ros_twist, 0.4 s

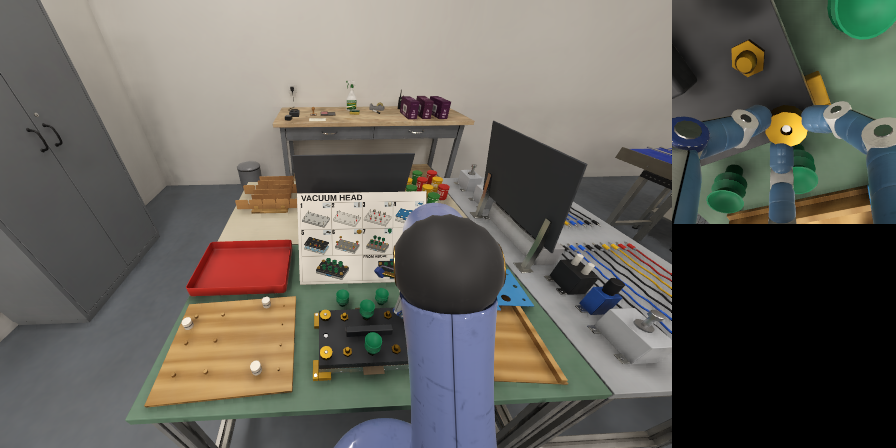R 447 -71 65, 0 0 -100, 59 -81 0, 22, tips 0 -18 146, 18 12 145, -16 7 146. Base. Head -3 36. Camera 27 146 665, 81 -4 -58, -5 -100 0

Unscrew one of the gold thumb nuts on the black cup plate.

twist: {linear: {x: 0.000, y: -0.002, z: 0.000}, angular: {x: -0.02, y: 0.00, z: 2.15}}
gripper: {position: 0.008}
thumb: {thumb_x: 0.000, thumb_y: 0.000, thumb_z: 0.000}
index: {index_x: 0.000, index_y: 0.000, index_z: 0.000}
middle: {middle_x: 0.000, middle_y: 0.000, middle_z: 0.000}
cmd_vel: {linear: {x: 0.000, y: 0.000}, angular: {z: 0.000}}
head: {pan: 0.00, tilt: 0.00}
